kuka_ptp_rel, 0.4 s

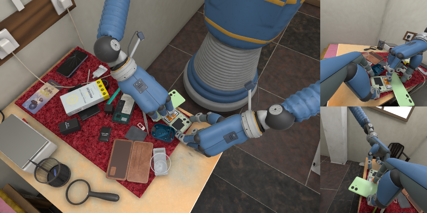R joints 89 16 83 44 -47 -67 -50, 802 -43 804, -23 9 -97, 30 95 2, 36, tips 26 32 198, 27 118 200, 11 70 119, -18 65 107. L joints 102 34 50 79 -4 -15 -17, 825 90 800, -13 -70 -71, -98 17 1, 33, tips 27 -34 198, 27 -116 200, 10 -70 120, -19 -65 107. Torso joints 134. Camera 1147 191 1561, -39 -27 -88, -55 83 -1

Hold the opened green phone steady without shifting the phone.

R: PTP_REL {A1 -0.13, A2 -0.10, A3 0.15, A4 -0.23, A5 -0.12, A6 -0.08, A7 -0.09}
R: GRIP(35.6)
L: PTP_REL {A1 -0.36, A2 0.09, A3 0.18, A4 0.00, A5 -0.01, A6 0.12, A7 -0.27}
